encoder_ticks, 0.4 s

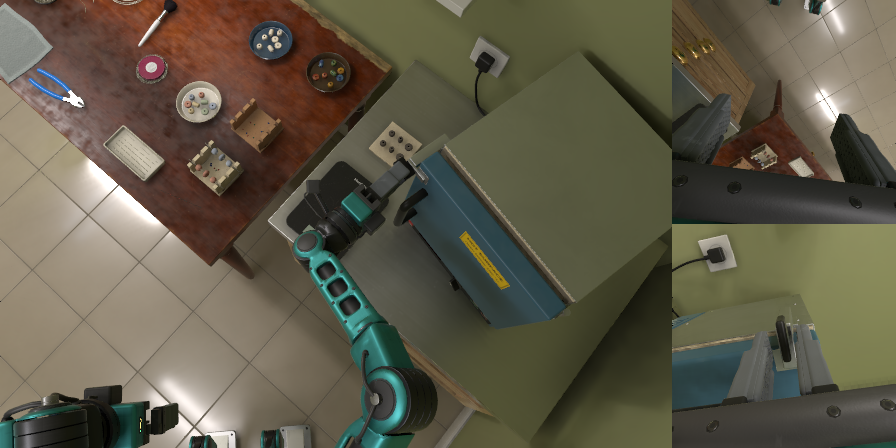R joints -59 146 35 83 -152 80 30, 651 -443 1195, 63 -78 0, 0 -1 100, 25. L joints 141 8 -84 81 140 -106 84, 283 -27 1337, 0 0 -100, 0 100 0, 94. Torso joints 241. Camera 340 -304 2085, 25 -2 -97, -8 -100 0
1380,3705,2442,2998,321,2954,2386,25,3652,2137,1089,2971,3641,836,3002,94,241

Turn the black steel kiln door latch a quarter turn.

1372,3706,2441,2972,320,2933,2382,0,3652,2137,1089,2971,3641,836,3002,94,241
